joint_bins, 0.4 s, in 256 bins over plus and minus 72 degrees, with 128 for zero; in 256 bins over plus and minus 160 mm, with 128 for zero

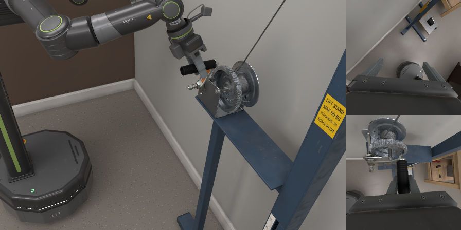R joints 20 87 71 71 -81 -19, 489 -731 1219, 39 -28 -88, 1 -95 31, 27. L joints 50 -6 70 28 -110 158, 610 2 1039, -2 -43 -90, -75 -59 30, 110. Torso joints 826. Camera 41 -1400 1773, 36 65 -67, 90 -44 6

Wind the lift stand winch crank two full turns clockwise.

135 113 96 117 141 101 0 128 128 128 128 128 128 255 128
